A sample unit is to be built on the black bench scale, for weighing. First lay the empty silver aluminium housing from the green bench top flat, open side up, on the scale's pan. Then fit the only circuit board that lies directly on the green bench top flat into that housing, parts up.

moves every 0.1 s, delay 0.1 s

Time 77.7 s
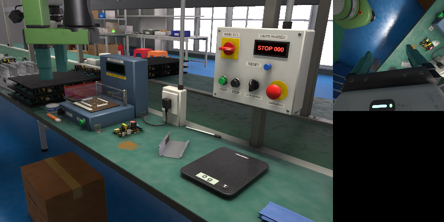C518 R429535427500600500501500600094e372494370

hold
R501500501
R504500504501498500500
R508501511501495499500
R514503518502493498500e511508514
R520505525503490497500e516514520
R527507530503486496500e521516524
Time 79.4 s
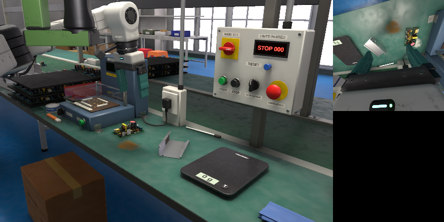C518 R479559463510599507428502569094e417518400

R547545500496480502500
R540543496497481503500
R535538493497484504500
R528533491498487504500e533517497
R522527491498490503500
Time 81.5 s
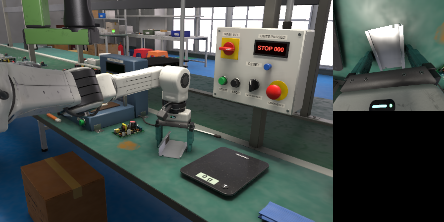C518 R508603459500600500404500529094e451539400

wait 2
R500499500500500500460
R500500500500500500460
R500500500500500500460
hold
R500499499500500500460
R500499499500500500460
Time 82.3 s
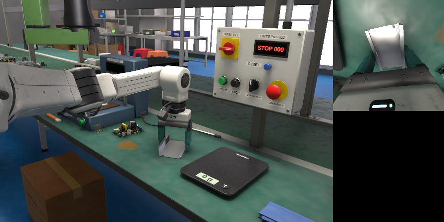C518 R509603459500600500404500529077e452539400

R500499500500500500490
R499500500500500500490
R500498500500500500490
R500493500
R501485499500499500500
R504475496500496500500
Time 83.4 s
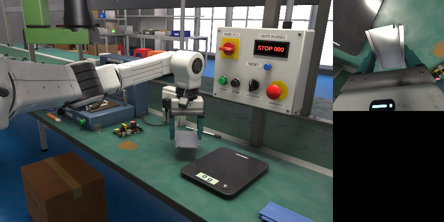C518 R521589447500600500401500485076e454536400

R545500455500452500500
R545500455500453500500
R539505461500459500500e526507492
R531510470500468500500
R518513482500480500500
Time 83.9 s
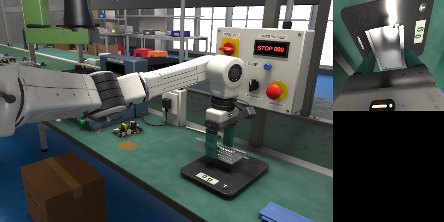C518 R541591428499600500435500424076e464541396

R508514492500491499500
R502510498500497499500
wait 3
R500499500
hold
R500501500
R500504500
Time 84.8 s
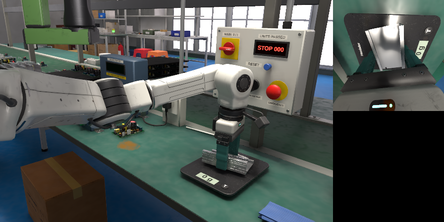C518 R545596424500600500445500416076e468544394

R500505500
R500505499
hold
R499501500
hold
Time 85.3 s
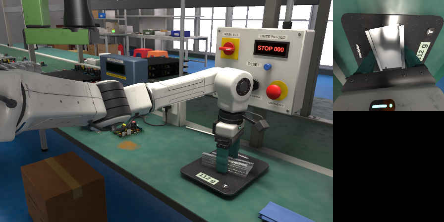C518 R545598424500600500445500416076e468545394

hold
hold
R500500500499500501514
hold
R500500500500500500500
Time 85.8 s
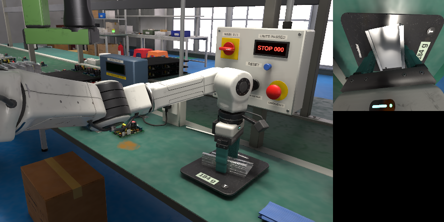C518 R545598424500600500445500416076e468545394

hold
hold
hold
R500496500
R500490500
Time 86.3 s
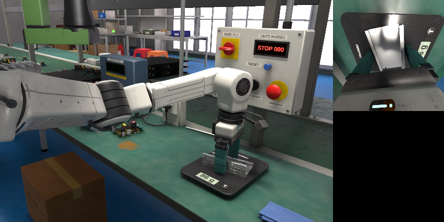C518 R545598424500600500445500416090e468545394

R500481500
R499469500
R495464504499497499500
R487468512499493498500
R477480523498487496500e480491509
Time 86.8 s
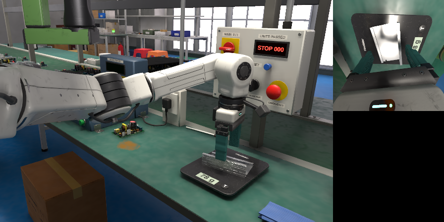C518 R543585426501600500448500415090e466539396

R466490534497480494500
R457497543497476493500
R453501546497474492500
R453502548498473491500
R452503549499472490500e463505502
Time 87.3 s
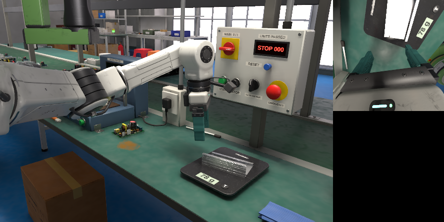C518 R523581446514599498484500401090e448541399

R452503550501472490500
R451503551502473491500
R452504551502473491500
R451503551503473491500
R450503551504472492500
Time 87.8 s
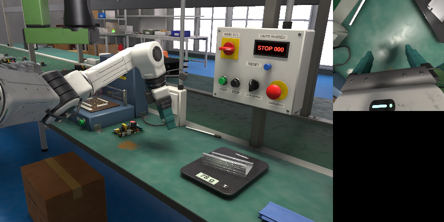C518 R498583472529595510534499406090e433542399

R451503552505473493500
R455503548506475493500
R460505541506478494500
R470507531505483496500
R483509519503490498500
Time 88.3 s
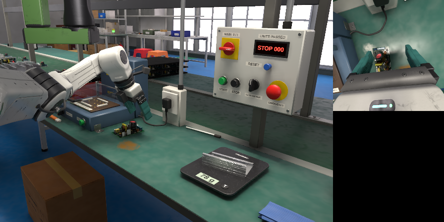C518 R474586496532589531571499430090e429540399

R493508509502496500500
hold
R500500501
hold
hold
hold
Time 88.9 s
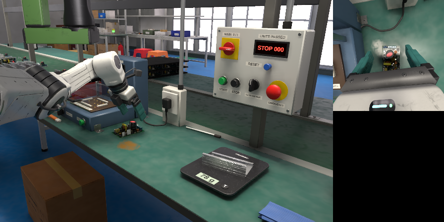C518 R471588500531589535575500434090e430539400

hold
R500503500500499500460
R500508500500500500460
R500515500500500500460
R500518500500500499460
R500516500500500499460
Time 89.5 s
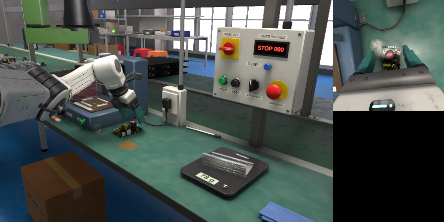C518 R471594500531588535575500434068e431541399

R500511500500500500460
R500505500500500500460
R500502500500500500460
R500500500500500500460
hold
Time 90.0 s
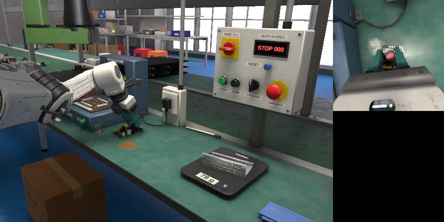C518 R471597500531588535575500434026e432542399

hold
R500494500
R501486499
R503475497501502500500e490493502
R508469491500507500500e489493501
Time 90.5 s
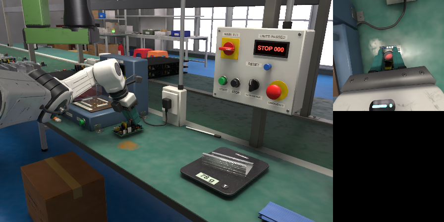C518 R472591500531588535575500433026e430541399

R518469480499515500500
R529474468499523501500
R538479457499531501500
R544484450499536501500
R547491447499539501500
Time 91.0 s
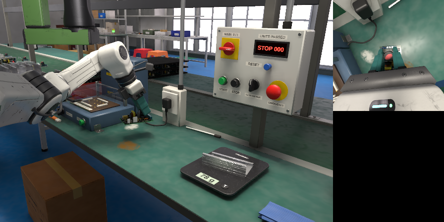C518 R487579482542589518539500408026e428543398

R547497446499540501500e514505499
R547500445499540501500e518503500
R547500445499540501500e524501501
R545500445499540501500e528500501
R544500447499539501500
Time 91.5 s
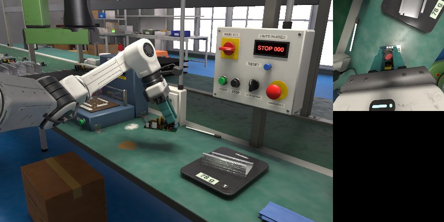C518 R511578454541590487470500405026e438545399

R540503452500534501500
R534507460500529501500
R524516472500519500500
R516522483500510500500
R509522491
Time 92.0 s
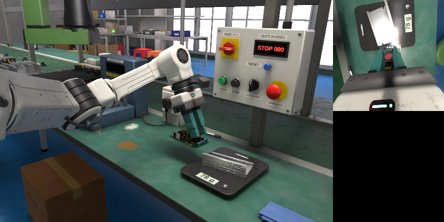C518 R527585436531590471432499427026e450547397

R505515496
R501508499
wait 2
R500499500
hold
R501501500
R502505501500499500500
